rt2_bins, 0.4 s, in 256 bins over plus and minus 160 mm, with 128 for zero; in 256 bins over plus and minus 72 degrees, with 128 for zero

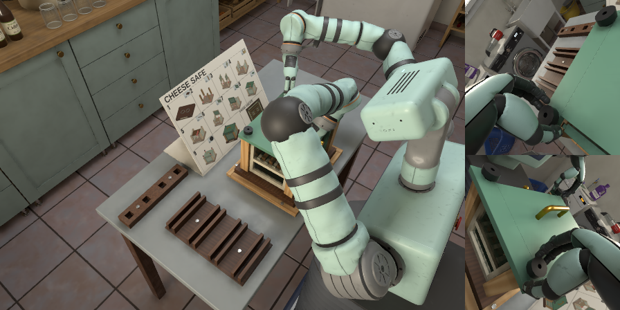R 524 -259 208, 0 0 -100, -42 91 0, 34, tips 12 16 104, 20 63 105, 5 63 105. L 355 -25 209, 0 0 -100, -34 -94 0, 34, tips 13 -16 104, 20 -63 105, 5 -63 106. Base. Camera 127 564 917, 40 -52 -76, -79 -61 0

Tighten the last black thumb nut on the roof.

0 128 128 128 128 128 128 162 128 132 128 128 125 128 129 124 128 128 128 128 128 128 128 165 128 124 128 128 131 128 128 132 128 128 128 128
